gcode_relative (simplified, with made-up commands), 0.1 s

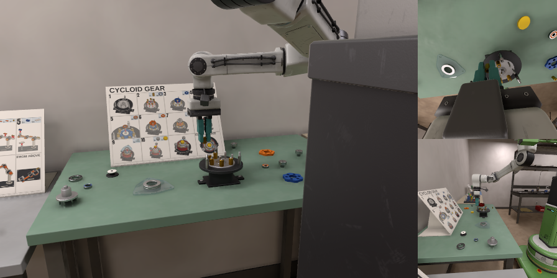R 724 -17 126, 0 0 -100, 0 -100 0, 12. Base. Camera -188 187 389, 94 -22 -28, -24 -97 -1

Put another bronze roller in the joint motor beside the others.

G91 G1 X-7.3 Y-16.0 Z1.6 A0.0 B0.0 C0.0 S0.0
